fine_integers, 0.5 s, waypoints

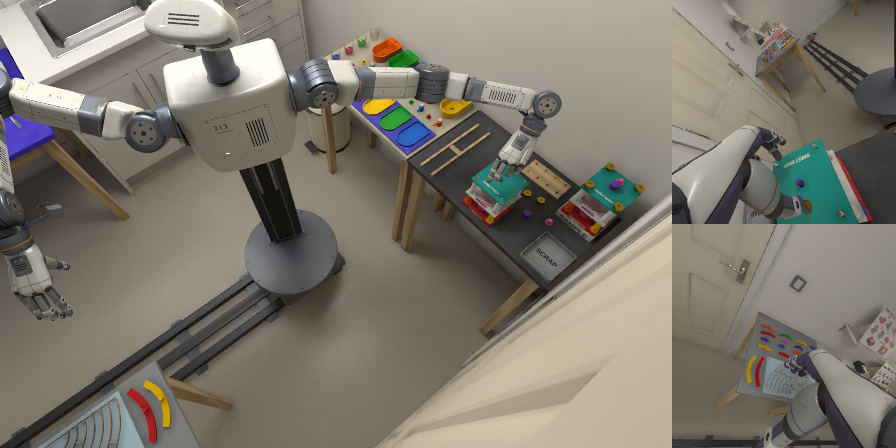R 390 -487 405, 0 0 -100, 100 0 0, 96, tips 15 -12 123, 21 106 124, 4 106 125, -13 107 122, -28 104 102. L 321 710 206, 5 1 -100, -50 87 -2, 69, tips 15 -7 125, 24 -101 125, 6 -80 125, -10 -40 66, -21 -39 59. Base. Camera 891 60 1276, -46 9 -88, 30 95 -6
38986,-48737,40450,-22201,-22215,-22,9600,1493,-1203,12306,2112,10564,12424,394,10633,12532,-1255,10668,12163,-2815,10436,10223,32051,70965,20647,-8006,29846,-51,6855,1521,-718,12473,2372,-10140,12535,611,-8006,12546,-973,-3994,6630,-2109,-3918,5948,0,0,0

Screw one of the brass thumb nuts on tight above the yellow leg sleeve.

39037,-48728,40467,-22203,-22217,-6,9600,1492,-1200,12307,2112,10562,12425,393,10631,12533,-1256,10666,12164,-2815,10434,10224,29547,73537,26044,-13444,27979,86,5091,1531,-1768,12427,2371,-9290,12594,610,-7249,12494,-976,-3996,6540,-2088,-3922,5957,2,0,-2
